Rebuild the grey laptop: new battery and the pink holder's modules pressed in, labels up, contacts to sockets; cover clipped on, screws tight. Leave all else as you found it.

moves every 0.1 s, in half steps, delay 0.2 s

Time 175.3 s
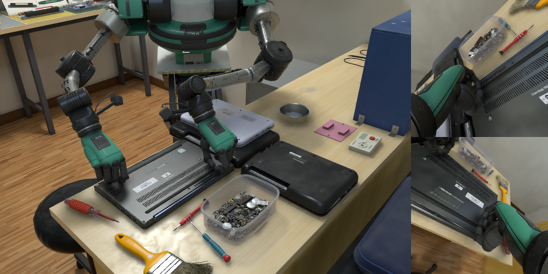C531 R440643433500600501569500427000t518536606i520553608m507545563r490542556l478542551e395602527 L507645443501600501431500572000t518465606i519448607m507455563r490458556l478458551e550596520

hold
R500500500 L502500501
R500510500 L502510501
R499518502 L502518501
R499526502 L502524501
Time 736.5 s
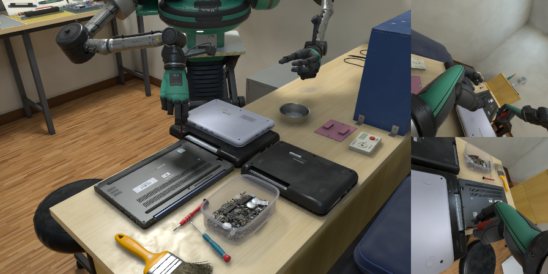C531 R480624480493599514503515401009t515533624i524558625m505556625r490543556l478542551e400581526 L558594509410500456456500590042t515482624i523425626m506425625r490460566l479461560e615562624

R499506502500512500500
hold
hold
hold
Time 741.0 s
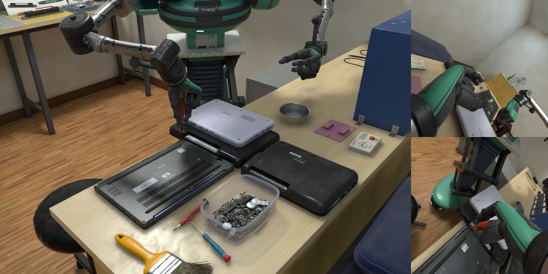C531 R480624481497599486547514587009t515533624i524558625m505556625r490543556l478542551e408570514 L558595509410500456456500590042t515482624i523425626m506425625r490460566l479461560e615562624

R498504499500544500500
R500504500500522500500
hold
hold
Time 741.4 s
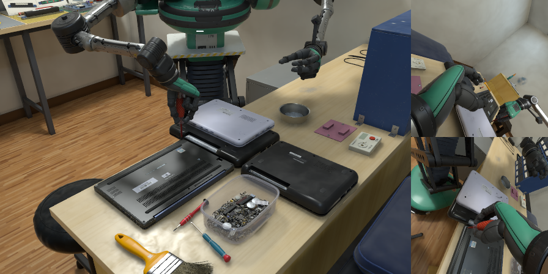C531 R480624481491599488581514557009t515533624i524558625m505556625r490543556l478542551e401571520 L558594509410500456456500590042t515482624i523425626m506425625r490460566l479461560e615562624

R498504499501502498500
R498504499501514498500
R500504500500530500500
R500504500502546501500
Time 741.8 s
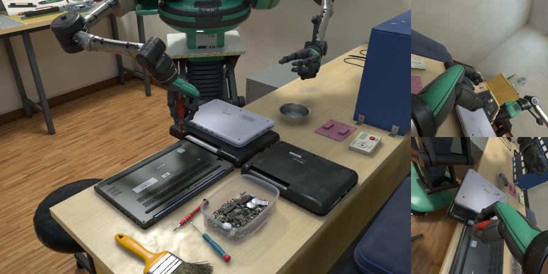C531 R480624481491599488583514554009t515533624i524558625m505556625r490543556l478542551e400571520 L558595509410500456456500590042t515482624i523425626m506425625r490460566l479461560e615562624

R498504499502560501500
R500504497500574500500
R498504499500582500500
R498504499500584500500
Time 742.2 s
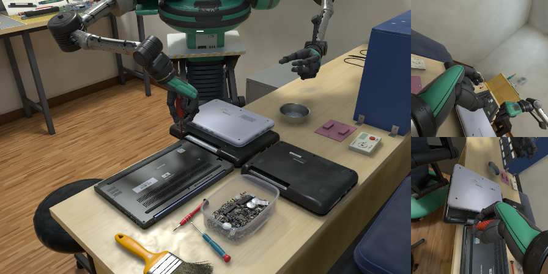C531 R480624480487599492595514527009t515533624i524558625m505556625r490543556l478542551e397571523 L558595509410500456456500590042t515482624i523425626m506425625r490460566l479461560e615562624

R498504499500582500500
R498504499501572498500
R498504499501556498500
R500504500500532500500
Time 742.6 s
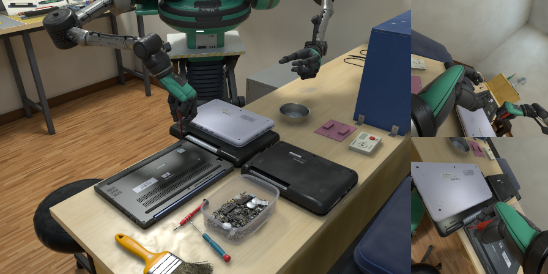C531 R480624480485599500594515469009t515533624i524558625m505556625r490543556l478542551e392570528 L558594509410500456456500590042t515482624i523425626m506425625r490460566l479461560e615562624

hold
hold
hold
R500504500500508500500
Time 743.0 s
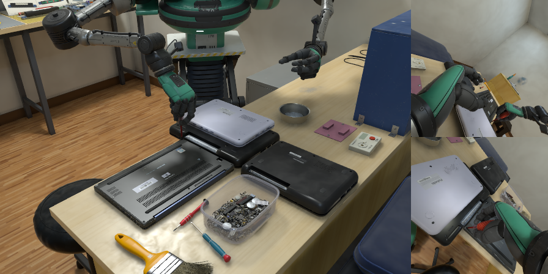C531 R480624480486599504583514446009t515533624i524558625m505556625r490543556l478542551e391571529 L558594509410500456456500590042t515482624i523425626m506425625r490460566l479461560e615562624

R500504500500522500500
R499504502500538500500
R497504500500554500500
R497506500502566501500
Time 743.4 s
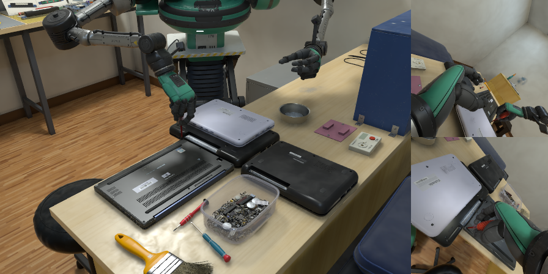C531 R480624480486599505579514440009t515533624i524558625m505556625r490543556l478542551e391571529 L558594509410500456456500590042t515482624i523425626m506425625r490460566l479461560e615562624

R497504500502576501500m501495497
R497504500500584500500
R497504500500586500500
R499504502500580500500
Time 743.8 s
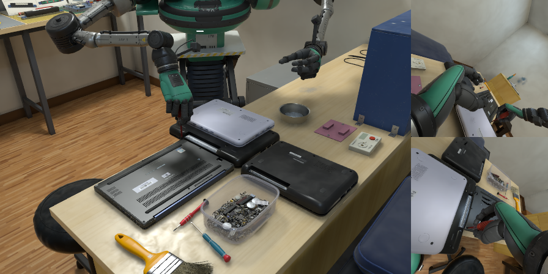C531 R480624480489599511545515412010t514533624i524558625m506557625r490543556l478542551e394574528 L558594509410500456456500590042t515482624i523425626m506425625r490460566l479461560e615562624

R499504502500566500500t505516495
R499504502502546501500
R499504502502522501500
hold
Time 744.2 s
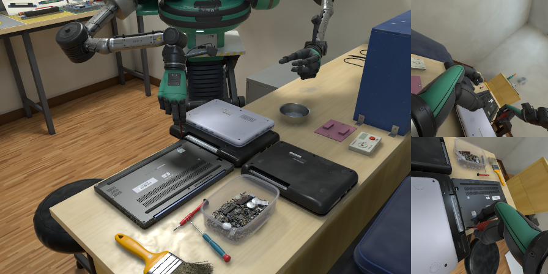C531 R479624480497599514492514401010t513533624i524557625m507558625r490543556l478542551e401581525 L558594509410500456456500590042t515482624i523425626m506425625r490460566l479461560e615562624

hold
R500498500t506516495m499493497
R500494500
hold
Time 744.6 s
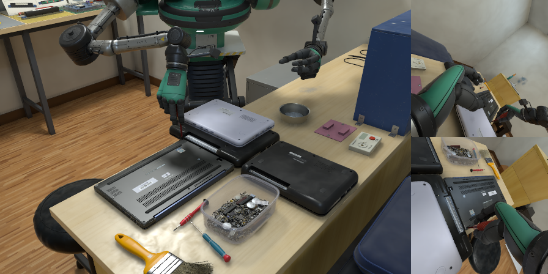C531 R479624481498599515483514403010t513533624i524557625m507558625r490543556l478542551e403582524 L558594509410500456456500590042t515482624i523425626m506425625r490460566l479461560e615562624

hold
hold
R500496500
R500492500500494500500
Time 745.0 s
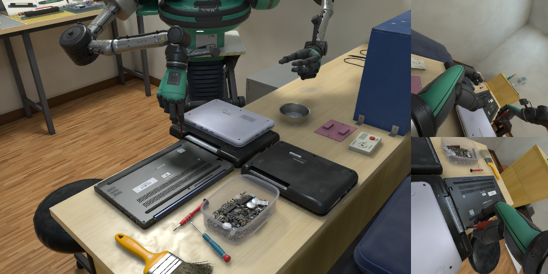C531 R479623481498599515482514403010t516533624i524558625m506556624r490543556l478542551e403582524 L558594508410500456456500590042t515482624i523425626m506425625r490460566l479461560e615562624

R502494501500456500500
R502498501500416500500
R502500501500396500500e446458526
R502498501501392498500
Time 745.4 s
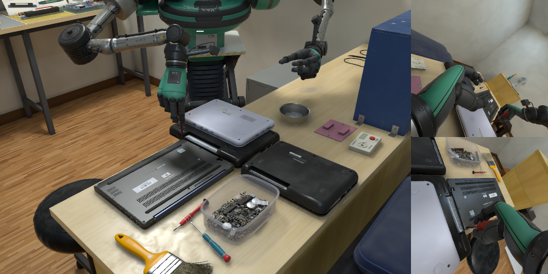C531 R479622481496599515495515401010t516533624i524558625m506556624r490543556l478542551e401580525 L558595508410500456456500590042t515482624i523425626m506425625r490460566l479461560e615562624

R502498501501390498500
R503498503500390500500i498490496m500496498
R504498501498392499500
R502500501501392498500
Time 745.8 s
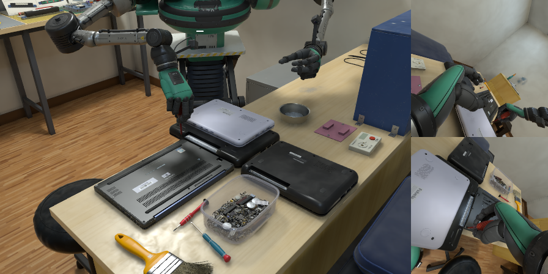C531 R479623481486599509565516426010t516533624i524558625m506556624r490543556l478542551e392573529 L558594509410500456456500590042t515482624i523425626m506425625r490460566l479461560e615562624

R502500501501392498500
R502500501501390498500
R500500503500390500500
R500500503500398500500
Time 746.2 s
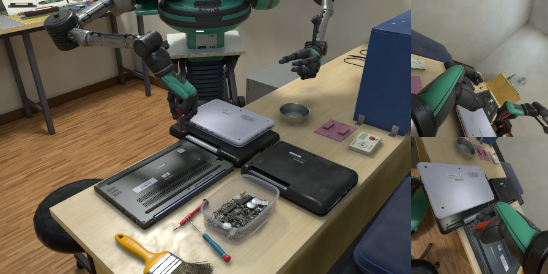C531 R480623481484599496598516493010t516533624i524558625m506556624r490543556l478542551e394571526 L558594509410500456456500590042t515482624i523425626m506425625r490460566l479461560e615562624

R500500503500436500500
R499498502502476501500e513494487
R499500502502496501500
hold
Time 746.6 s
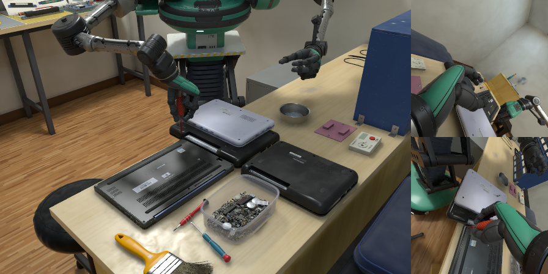C531 R480623481490599487581516556010t516533624i524558625m506556624r490543556l478542551e401573520 L558595508410500456456500590042t515482624i523425626m506425625r490460566l479461560e615562624

Rt503519493i497489496m500495498
R503500500t503520493m500494498
R504502498i498488496
R503504500m500494497
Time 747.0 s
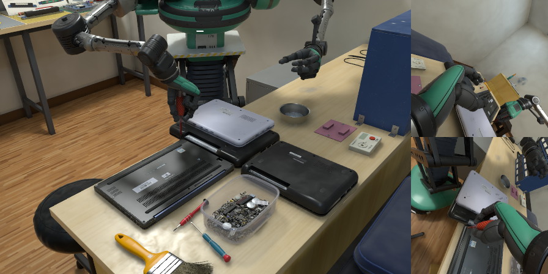C531 R480623481490599487580516558009t516533624i524558625m506556624r490543556l478542551e401572520 L558595509410500456456500590042t515482624i523425626m506425625r490460566l479461560e615562624

R502504501
R500502500i497488495
hold
R500500500
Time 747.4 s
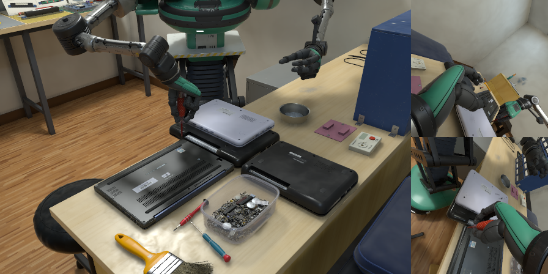C531 R481624481490599487580516557009t516533624i525558625m506556625r490543556l478542551e402572519 L558595508410500456456500590042t515482624i523425626m506425625r490460566l479461560e615562624

hold
R500500500
R500502500500506500500
R500504500500512500500
R498506499500516500500
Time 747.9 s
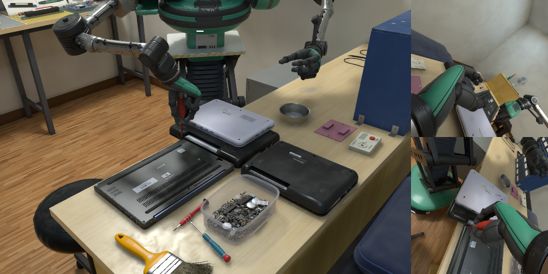C531 R481624481490599487581516557009t516533624i524558625m506556625r490543556l478542551e402572519 L558595508410500456456500590042t515482624i523425626m506425625r490460566l479461560e615562624

R498510499500516500500
R497512500500516500500
R497514500500516500500t502520493m500495498
hold
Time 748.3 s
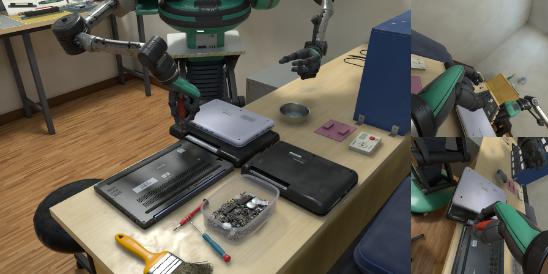C531 R481624481489599488586516548009t516533624i524558625m506556624r490543556l478542551e401572520 L558594509410500456456500590042t515482624i523425626m506425625r490460566l479461560e615562624

hold
hold
R497512500502510501500
R497512500502522501500
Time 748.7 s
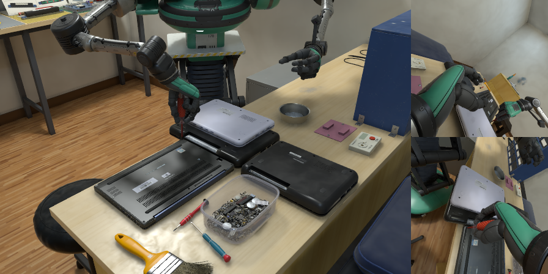C531 R481624481488599489589516543009t516533624i524558625m506556624r490543556l478542551e400573521 L558594509410500456456500590042t515482624i523425626m506425625r490460566l479461560e615562624

R497512500500526500500
R496512502500526500500
R496512502502526501500
R497512500502524501500
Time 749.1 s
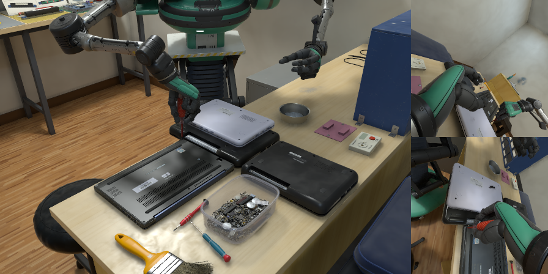C531 R481624480487599490594516530009t515533624i524558625m506556625r490543556l478542551e398573523 L558594509410500456456500590042t515482624i523425626m506425625r490460566l479461560e615562624

R497512500502516501500
hold
hold
R496512502502510501500t505521492i497490496m500493497
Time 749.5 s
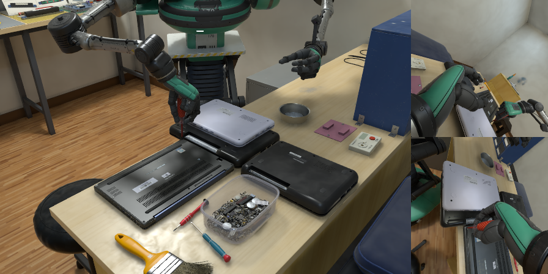C531 R481624480485599492597516517009t514533624i524557625m506557625r490543556l478542551e397572524 L558594509410500456456500590042t515482624i523425626m506425625r490460566l479461560e615562624

R496512502502520501500
R496512502502526501500
R496512502503526500500
R496512502503526500500
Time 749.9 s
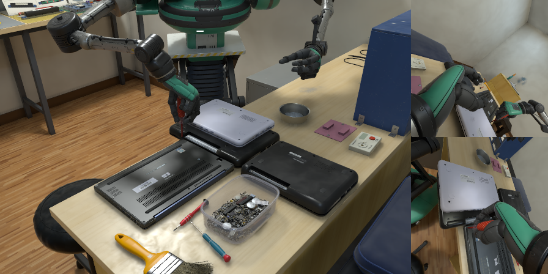C531 R481624480484599494598516508009t514533624i523557625m506557625r490543556l478542551e396572525 L558594509410500456456500590042t515482624i523425626m506425625r490460566l479461560e615562624

R496512502502524501500
R497512503502516501500t507521493
hold
R497512503502502501500
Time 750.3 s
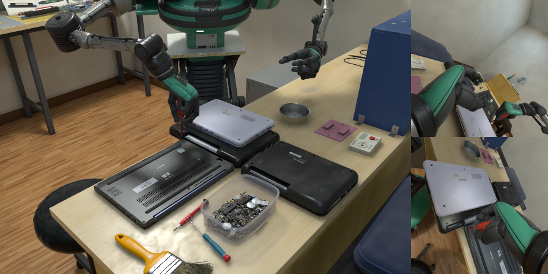C531 R481624480484599496598516491010t513533624i523557625m506557625r490543556l478542551e394572527 L558594509410500456456500590042t515482624i523425626m506425625r490460566l479461560e615562624

hold
R497512503502502501500e497496500
R496512502502510501500
R496512502502520501500
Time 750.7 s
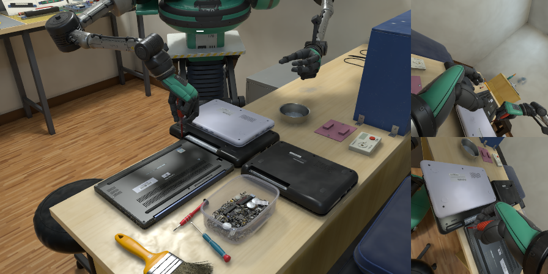C531 R481624481484599496598516489010t515532624i523558625m506557625r490543556l478542551e394572527 L558594509410500456456500590042t515482624i523425626m506425625r490460566l479461560e615562624

R496512502503526500500
R497512500503526500500
R497512500502526501500
R497512500502524501500
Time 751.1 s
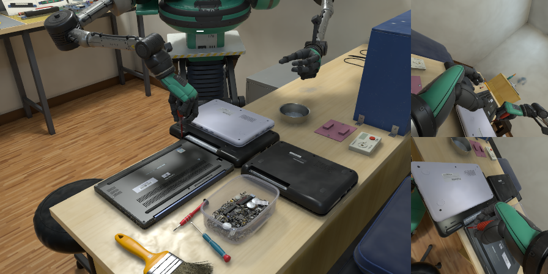C531 R480624480484599499596515475010t515533624i523558625m506557625r490543556l478542551e393571527 L558594509410500456456500590042t515482624i523425626m506425625r490460566l479461560e615562624

R496512502502514501500
hold
hold
R497514500502512501500
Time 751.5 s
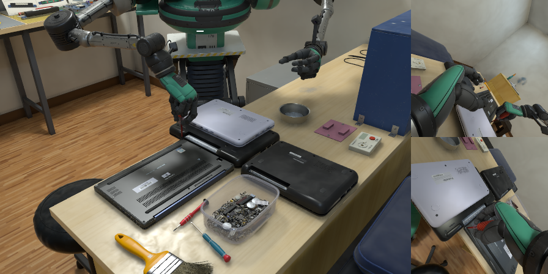C531 R480624480483599501591516463010t515533624i523558625m506557625r490543556l478542551e392572528 L558594509410500456456500590042t515482624i523425626m506425625r490460566l479461560e615562624

R497514500502522501500
R497514500502526501500
R497514500502526501500
R497514500502524501500
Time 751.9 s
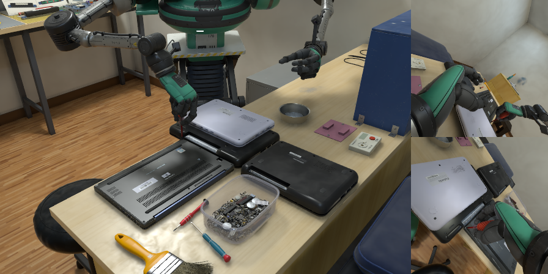C531 R480624480484599503587516454010t516533624i523558625m506556625r490543556l478542551e392572528 L558594509410500456456500590042t515482624i523425626m506425625r490460566l479461560e615562624

R497514500502524501500i499490497
hold
R497514503502506501500
hold
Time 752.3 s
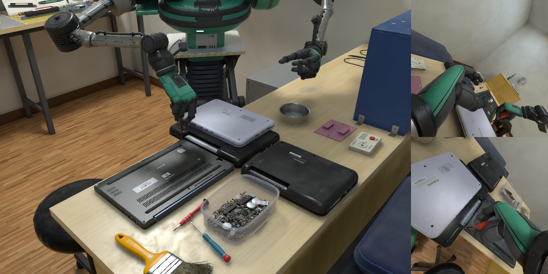C531 R480624480484599506578516439010t516532624i524558625m506556625r490543556l478542551e393573529 L558594509410500456456500590042t515482624i523425626m506425625r490460566l479461560e615562624

hold
R497514500500510500500
R497514500502520501500
R497512500503526500500
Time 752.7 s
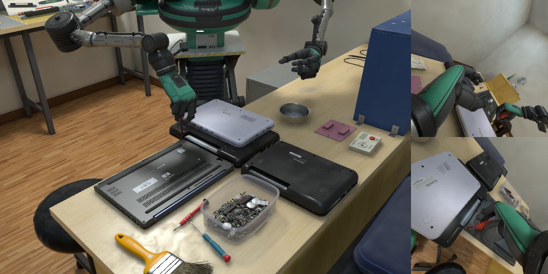C531 R480624480484599506577516438009t516532624i524558625m507556625r490543556l478542551e393573529 L558594509410500456456500590042t515482624i523425626m506425625r490460566l479461560e615562624

R497512500503526500500
R496512502500526500500
R496512502500524500500
R497512500502516501500
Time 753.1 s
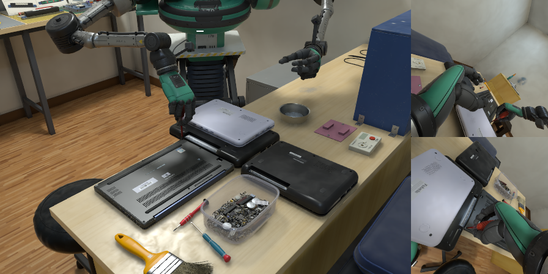C531 R480624480486599509565516425009t516532624i524558625m507556625r490543556l478542551e393574529 L558594509410500456456500590042t515482624i523425626m506425625r490460566l479461560e615562624

hold
hold
hold
R499502502
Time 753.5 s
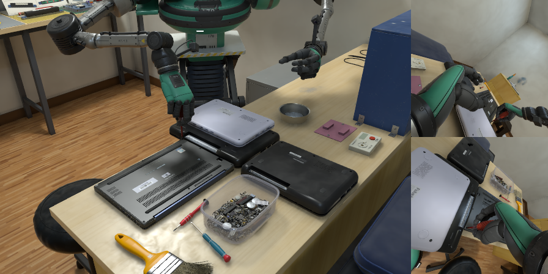C531 R480624480487599510557516420009t516532624i524558625m507556625r490543556l478542551e394575528 L558594509410500456456500590042t515482624i523425626m506425625r490460566l479461560e615562624

R497492503t504519494i497491497m499495498
R499486502
R500482500t503518494e497488495
hold
Rt503517494
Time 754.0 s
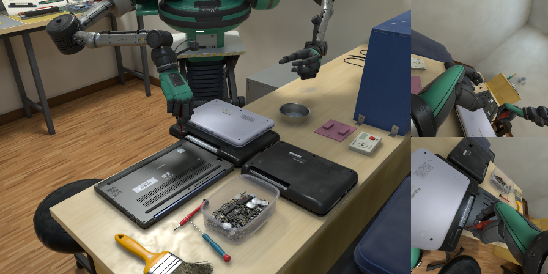C531 R479623480486598511557517420009t517533624i524559626m506556625r490543556l478542551e394574528 L558595508410500456456500590042t515482624i523425626m506425625r490460566l479461560e615562624

hold
hold
R500500503500456500500
R503500505498412499500t501517494i499490496
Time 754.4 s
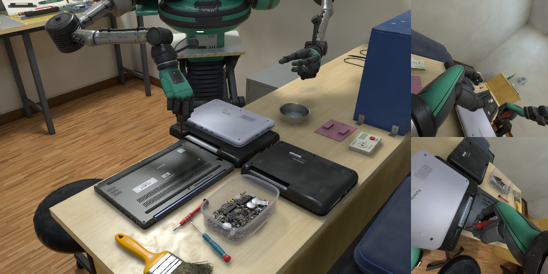C531 R480621480486598511557517420009t517533624i523559626m506556625r490543556l478542551e393573528 L558594508410500456456500590042t515482624i523425626m506425625r490460566l479461560e615562624

R503502505497392497500m500496498
R503504505497392497500
R501504506500392497500i498491497
R501504506500392497500
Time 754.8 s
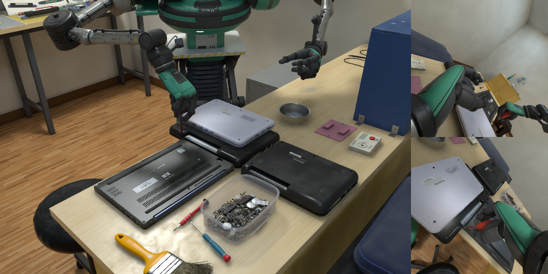C531 R480622481483599502589516457009t517533624i524559625m506556625r490543556l478542551e392571528 L558594509410500456456500590042t515482624i523425626m506425625r490460566l479461560e615562624

R499502504500390497500
R499500504501398496500
R500500503503436497500
R500500500501476498500e513494487
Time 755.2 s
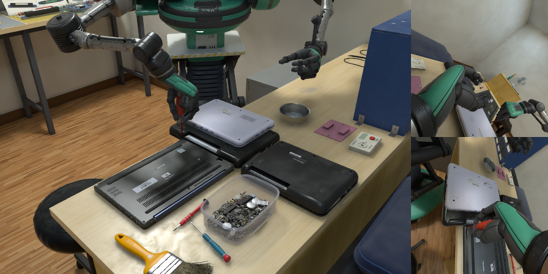C531 R480623481488599489593515533009t517533624i524559626m506556625r490543556l478542551e397572524 L558594508410500456456500590042t515482624i523425626m506425625r490460566l479461560e615562624

R500500500
hold
Rt501518493i497489496m500495497
R498500496t501520493m500494497
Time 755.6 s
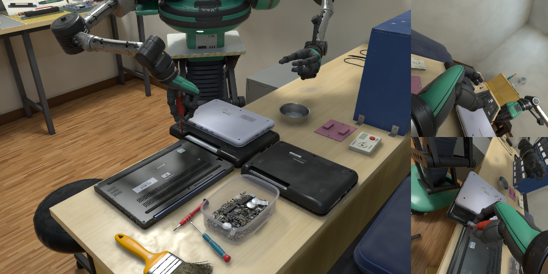C531 R480623481493599487581513558009t517533624i524559626m506556625r490543556l478542551e400572521 L558594508410500456456500590042t515482624i523425626m506425625r490460566l479461560e615562624

R495502493
R497504495i498488496
R498504499
R500504500
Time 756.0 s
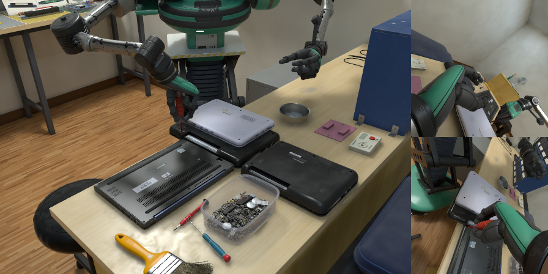C531 R480623481493599487581513558009t516533624i524559626m506556625r490543556l478542551e400572521 L558595508410500456456500590042t515482624i523425626m506425625r490460566l479461560e615562624

hold
R500500500
hold
hold
hold
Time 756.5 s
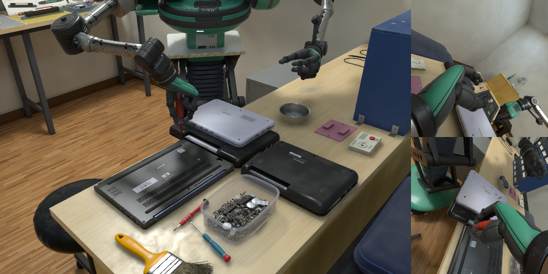C531 R480624480493599487581513558009t516533624i524559626m506556625r490543556l478542551e400572521 L558595508410500456456500590042t515482624i523425626m506425625r490460566l479461560e615562624

hold
hold
R501498498
hold
hold
R500498500
R500500500
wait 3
R499502502
hold
Rt500520493
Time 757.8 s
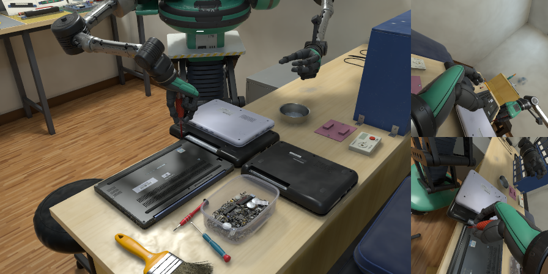C531 R480624480493599487581513558009t516533624i524559626m506556625r490543556l478542551e401572520 L558595508410500456456500590042t515482624i523425626m506425625r490460566l479461560e615562624

R500504500
hold
hold
R499500502
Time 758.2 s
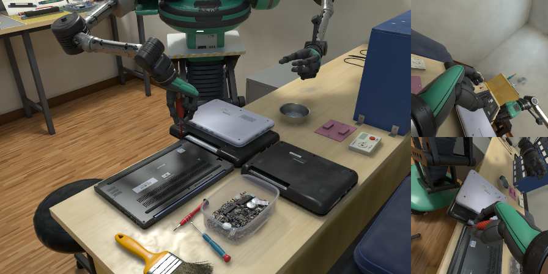C531 R480624480493599487581513558009t516533624i524558626m506556625r490543556l478542551e401572520 L558594509410500456456500590042t515482624i523425626m506425625r490460566l479461560e615562624

hold
hold
hold
R500502500500506500500
R500504500500512500500
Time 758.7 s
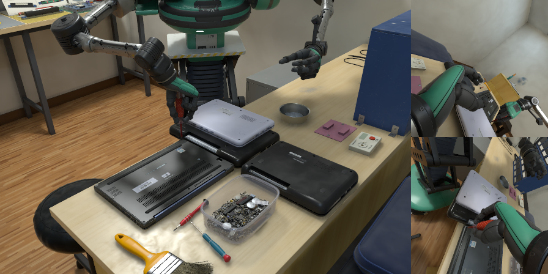C531 R480624481493599487581513558009t515533624i524558626m506556625r490543556l478542551e400572521 L558595508410500456456500590042t515482624i523425626m506425625r490460566l479461560e615562624

R500506500500516500500
R500508500500516500500
R499510502500516500500
R499512502502514501500
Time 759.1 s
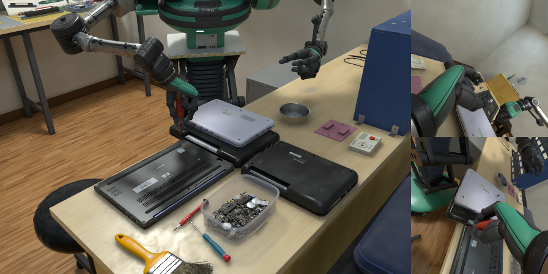C531 R480624480493599488585513552009t515533624i524558626m506556625r490543556l478542551e399572521 L558594509410500456456500590042t515482624i523425626m506425625r490460566l479461560e615562624

R498512499502508501500
hold
R497512500
hold
